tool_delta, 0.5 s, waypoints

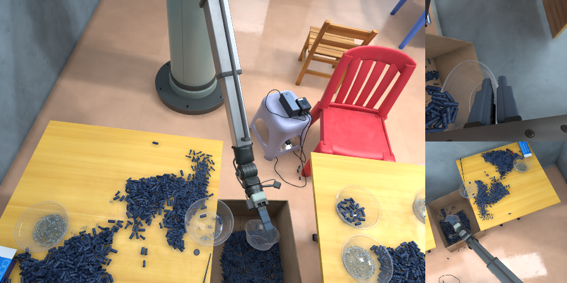R 267 1013 286, 31 16 -93, -10 -97 -20, 10. Camera 1377, 6 84 53, 100 -7 0

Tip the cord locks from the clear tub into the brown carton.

R510483483482507482498
